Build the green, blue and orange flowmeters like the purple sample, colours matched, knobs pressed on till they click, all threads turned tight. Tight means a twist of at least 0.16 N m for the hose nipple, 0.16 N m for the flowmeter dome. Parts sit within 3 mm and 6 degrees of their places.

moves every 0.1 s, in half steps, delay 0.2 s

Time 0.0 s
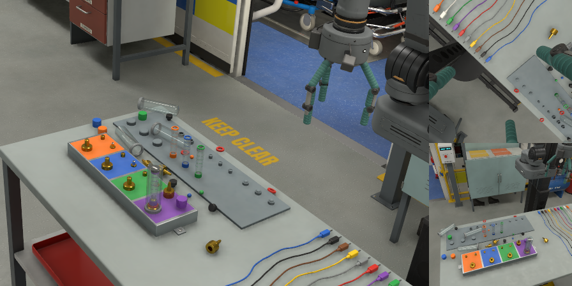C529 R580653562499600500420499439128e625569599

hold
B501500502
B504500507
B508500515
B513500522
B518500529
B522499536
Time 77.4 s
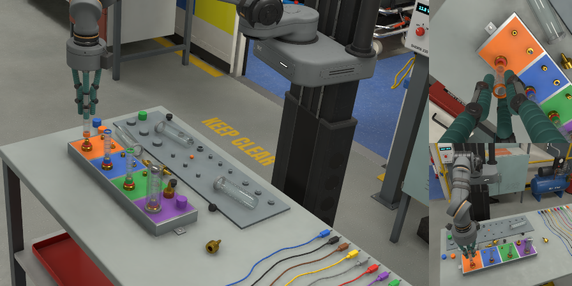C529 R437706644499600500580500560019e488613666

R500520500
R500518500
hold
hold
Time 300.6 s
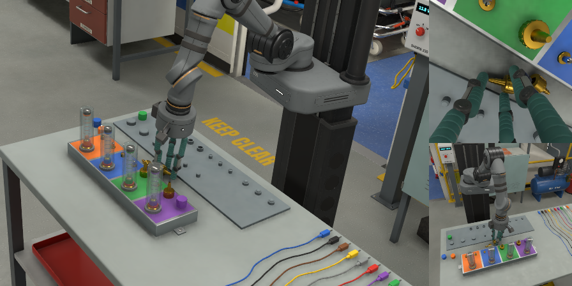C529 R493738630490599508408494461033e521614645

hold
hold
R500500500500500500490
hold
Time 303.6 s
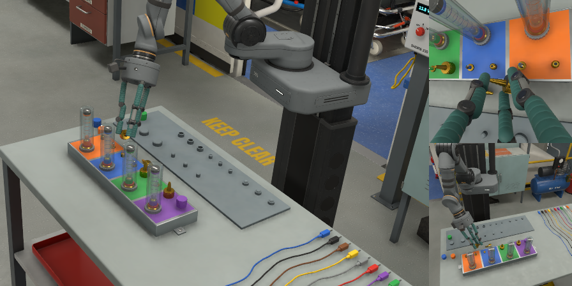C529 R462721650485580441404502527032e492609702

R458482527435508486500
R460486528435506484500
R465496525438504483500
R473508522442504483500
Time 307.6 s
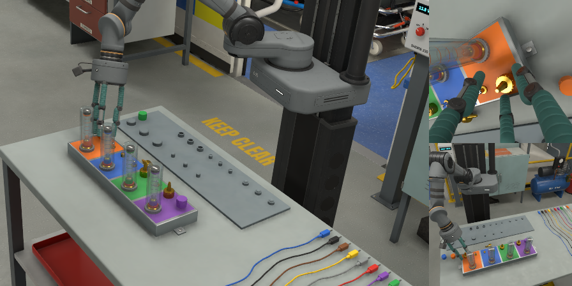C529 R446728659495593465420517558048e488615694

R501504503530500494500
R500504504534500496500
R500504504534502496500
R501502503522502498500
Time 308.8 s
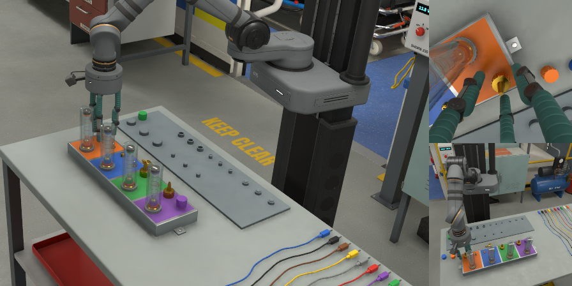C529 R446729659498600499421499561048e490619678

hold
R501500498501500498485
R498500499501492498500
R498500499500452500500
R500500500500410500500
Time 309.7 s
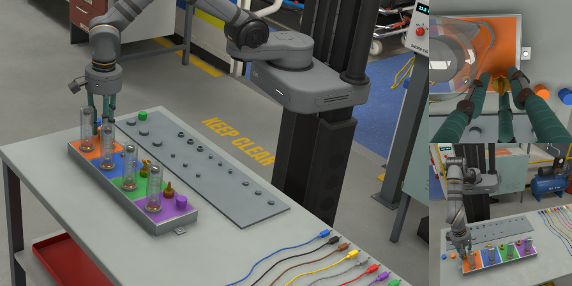C529 R446729659499600500400499498033e489620679

R500500500500388500500
R500500500500388500500
R500500500500390500500
R500500500500396500500
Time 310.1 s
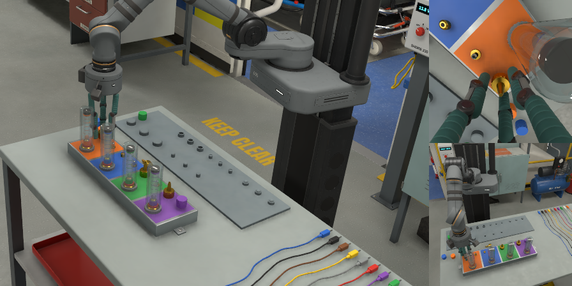C529 R446729659499600500437499423033e489620681

R500500500501428498500
R500500500501462498486
R500500500498484499500
hold
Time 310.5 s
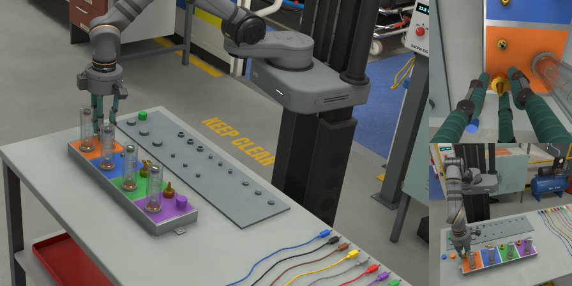C529 R446729659499600500496500400033e488621682

R500500500500500500500
hold
hold
hold
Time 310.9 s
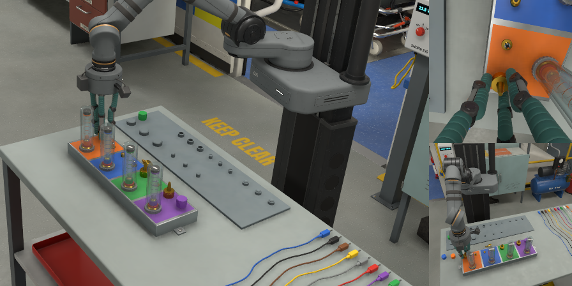C529 R446729659499600500501500400026e488621682

R500500500500500500490
R500500500500508500500
R500500500500548500500
R501500498500592500500
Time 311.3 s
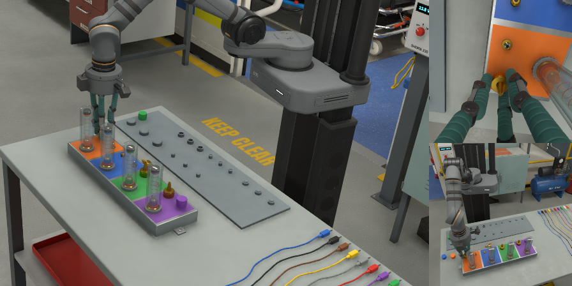C529 R446729659499600500500500400025e488621682

R501500498500610500500
R501500498500612500500
R501500498500614500500
R501500498500614500500
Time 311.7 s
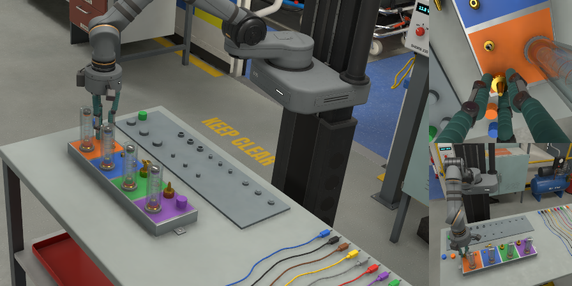C529 R446729659499600500437499422025e489620680

R501500498500614500500
R501500498500612500500
R501500498500612500500
R501500498500612500500
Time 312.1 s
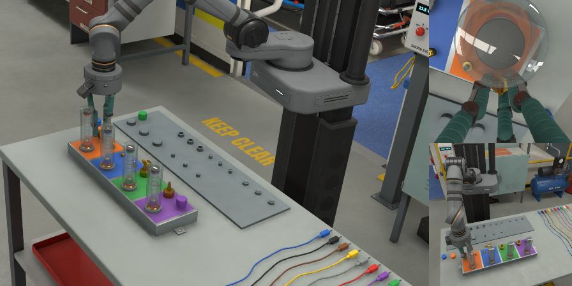C529 R446729659499600500400499498025e489620679

R501500498500614500500
R501500498500606500500e501502498
R501500498500564500500
R501500498500522500500
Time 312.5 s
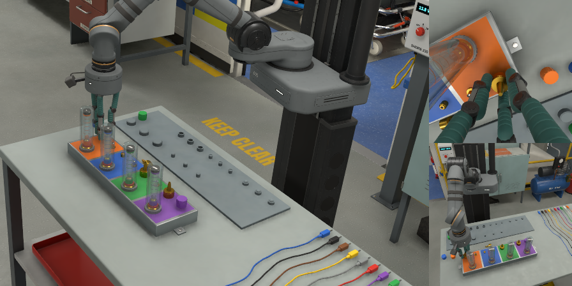C529 R446729659499600500433499574025e490620677

hold
hold
R501500498500500500510
R501500498500500500508
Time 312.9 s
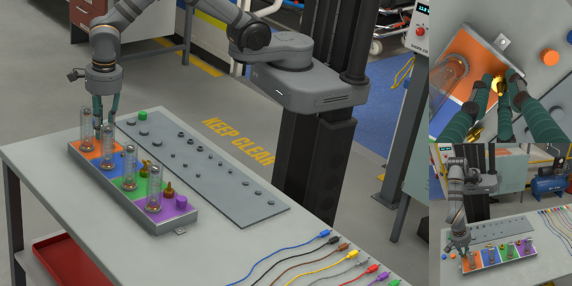C529 R446729659499600500448499586025e490620677

hold
hold
R499500502500492500500
R499500502500452500500
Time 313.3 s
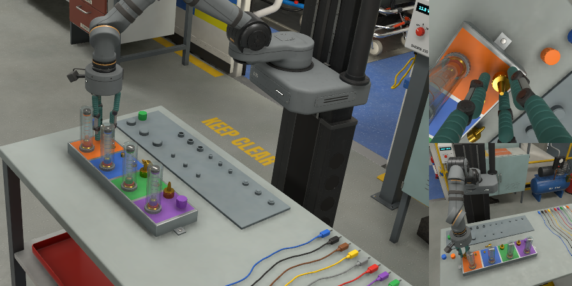C529 R446729659499600500448499586033e490620677

R500500500500408500500
R500500500501390498500
R499500502501388498500
R500500500498386499500
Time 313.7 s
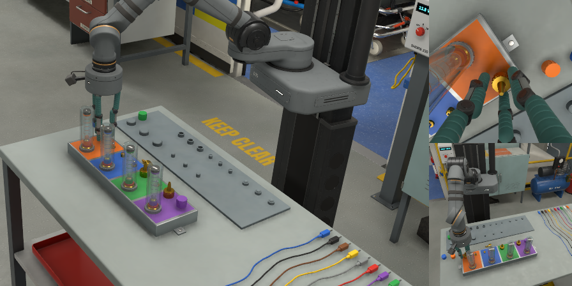C529 R446729659499600500415499553033e489620678

R500500500498386499500
R500500500500386500500
R500500500500388500500
R500500500500388500500
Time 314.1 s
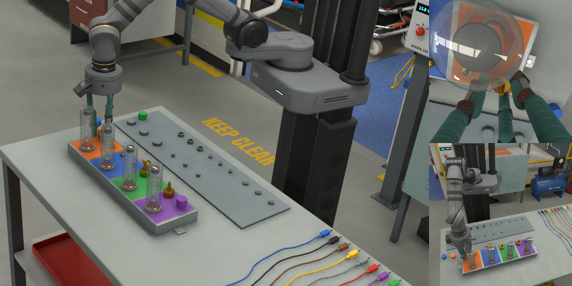C529 R446729659499600500405499470033e489620680

R500500500500388500500
R500500500500388500500
R500500500500388500500
R500500500501386498500
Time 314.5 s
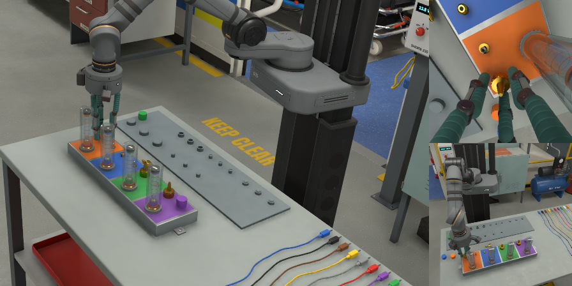C529 R446729659499600500461500408033e489620681

R500500500501388498500
R500500500498386499500
R498500499498386499500
R499500502500388500500
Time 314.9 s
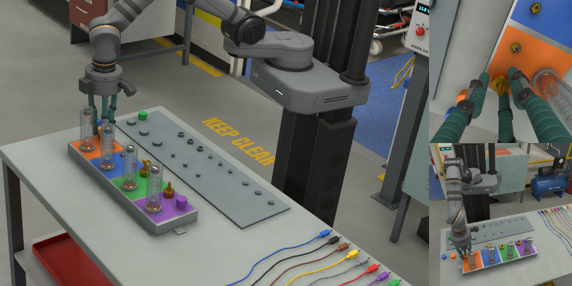C529 R446729659499600500545501411033e488621683

R500500500500388500500
R500500500500386500500
R500500500500388500500
R500500500500388500500
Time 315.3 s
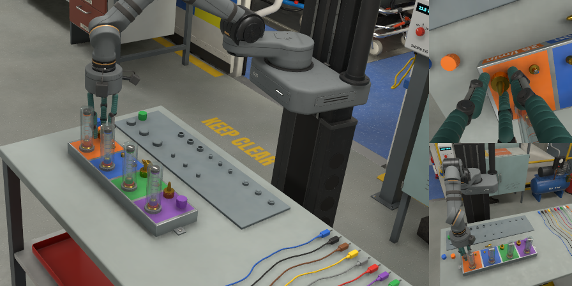C529 R446729659499600499597501476033e488622684

R500500500502386501500
R500500500502386501500
R500500500501388498500
R500500500501388498500
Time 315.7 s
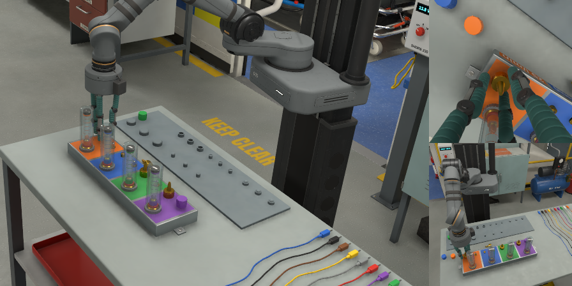C529 R446729659499600500581501559033e488622685

R500500500500394500500
R500500500500426500500
R500500500500460500486
R500500500500484500500
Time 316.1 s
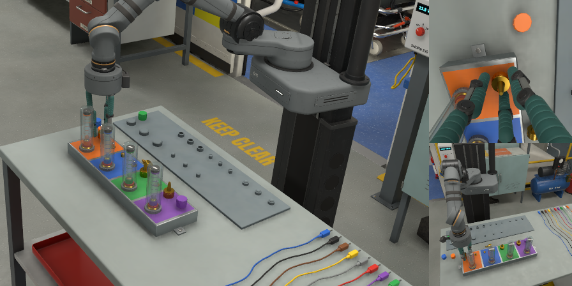C529 R446729659499600500515500599033e488623685

hold
hold
hold
hold
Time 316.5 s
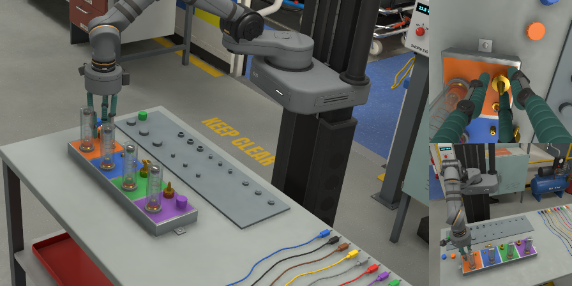C529 R446729659499600500503500600033e488623685

hold
hold
hold
hold
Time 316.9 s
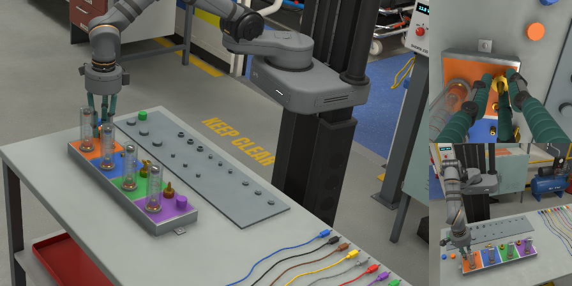C529 R446729659499600500503500600026e488623685

R500500500500508500490
R500500500500548500500
R500500500500592500500
R500500500500610500500
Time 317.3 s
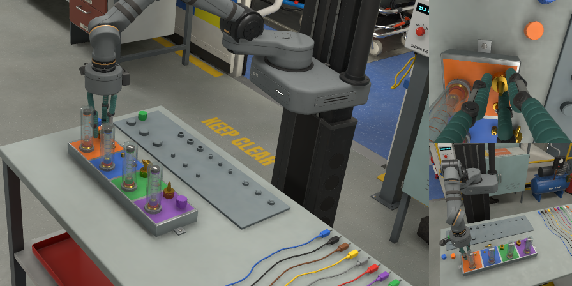C529 R446729659499600500519500598025e488623685

R500500500500614500500e499502502
R501500498500614500500
R501500498500614500500
R501500498500616500500
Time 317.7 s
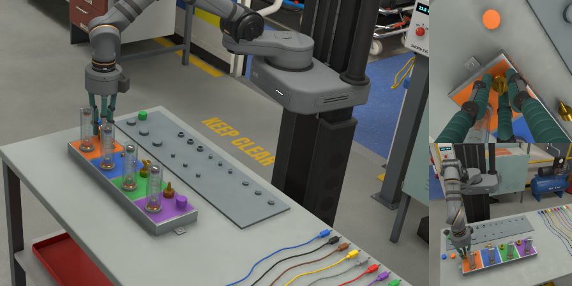C529 R446729659499600500587501550025e488623685

R501500498500614500500
R501500498500614500500
R501500498498614499500
R501500498498614499500
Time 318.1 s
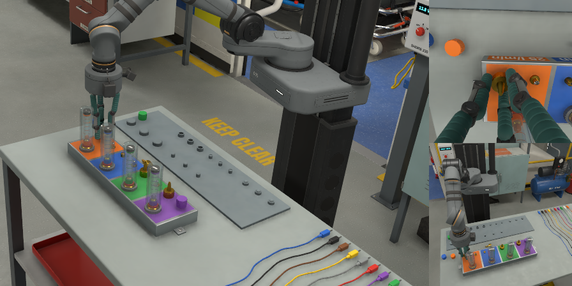C529 R446729659499600500594501465025e488622684

R501500498500616500500
R501500498499614502500
R499500497497616501500
R499500497497616501500
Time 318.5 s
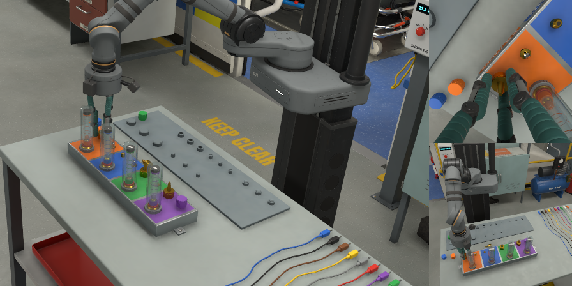C529 R446729659499600500533501406025e488621682

R499500497499614502500
R499500497499614502500
R499500497499616502500
R499500497499614502500
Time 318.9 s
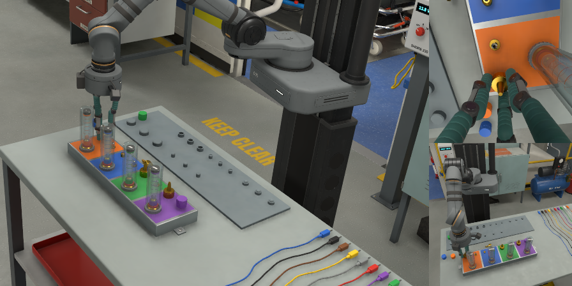C529 R446729659500600500448500415025e488621681

R501500498499614502500
R501500498499614502500
R501500498501616503500
R501500498501614503500
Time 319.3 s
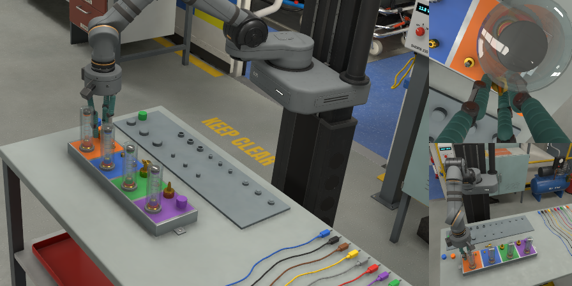C529 R446729659500600500401500485025e489620679

R501500498502614501500
R501500498502614501500
R501500498502606501500e503498497
R501500498502568501500
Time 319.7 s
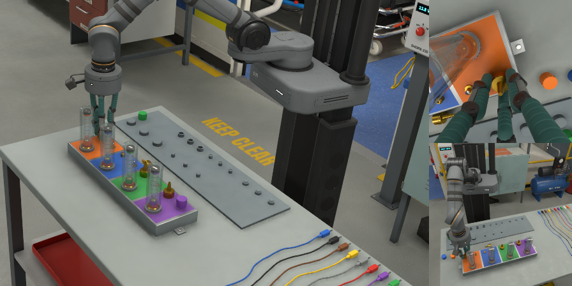C529 R446729659500600499425500566025e490620678

hold
hold
hold
R501500498502500501510
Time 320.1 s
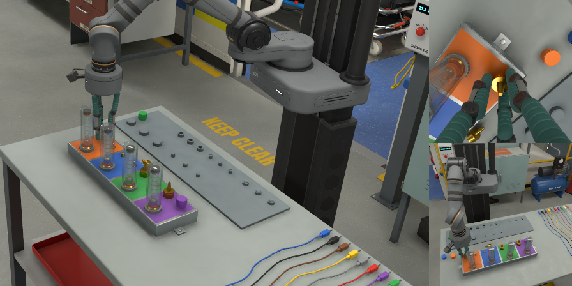C529 R446729659499600499448500586025e489620678

R501500498502500501508
hold
hold
R499500502500474500500
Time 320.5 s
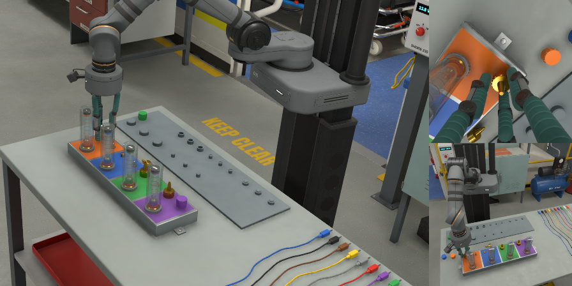C529 R446729659499600500449500586033e490620677

R499500502500428500500
R499500502500398500500
R500500500500388500500
R500500500500388500500
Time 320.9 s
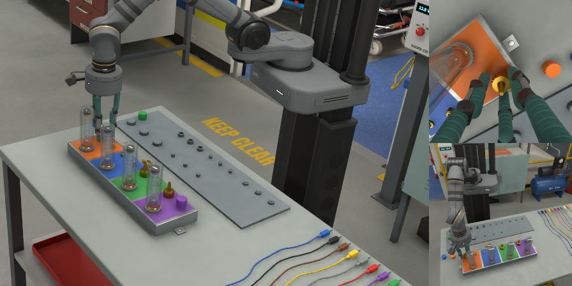C529 R446729659499600500415499553033e489620678

R500500500500386500500
R500500500500388500500
R499500502500388500500
R499500502501388498500
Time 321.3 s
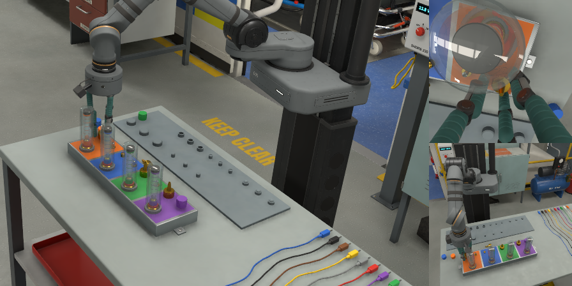C529 R446729659499600500405499470033e489620680

R500500500501386498500
R501500498498388499500
R500500500498388499500
R499500502500386500500
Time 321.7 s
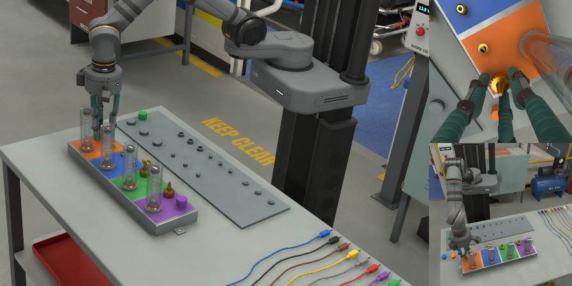C529 R446729659499600500460500408033e488621681

R500500500500386500500
R500500500500388500500
R500500500500388500500
R500500500500388500500
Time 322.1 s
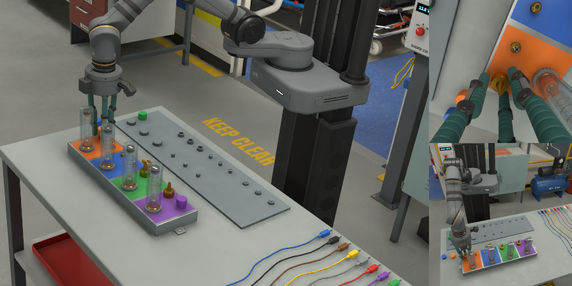C529 R446729659499600500545500410033e488621683

R500500500500388500500
R500500500501388498500
R500500500501388498500
R500500500500388500500
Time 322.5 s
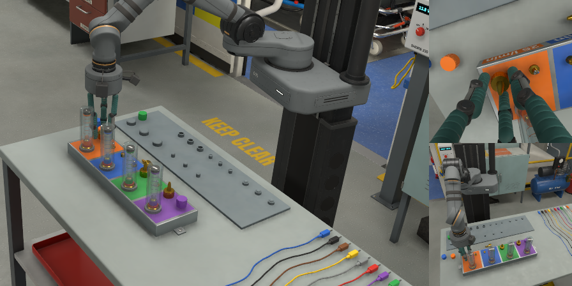C529 R446729659499600500597501476033e488622684

R500500500500388500500
R500500500500388500500
R500500500500388500500
R500500500500388500500
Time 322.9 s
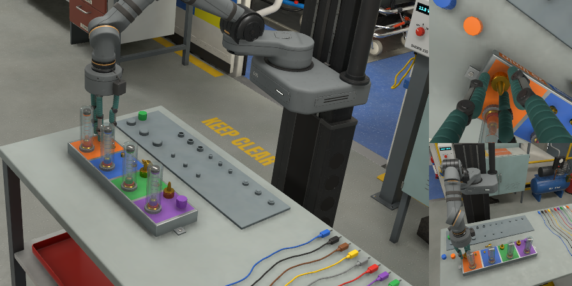C529 R446729659499600500582501558033e488623685

R500500500500388500500
R500500500500406500500
R500500500500442500500
R500500500500474500486
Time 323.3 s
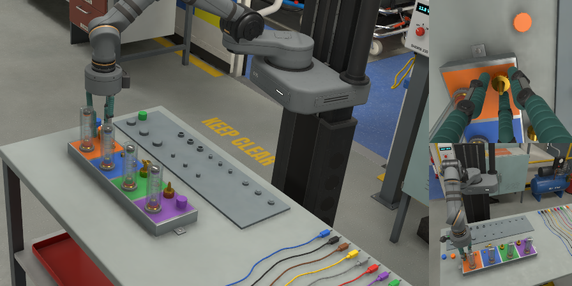C529 R446729659499600500515500599033e488623685

hold
hold
hold
hold
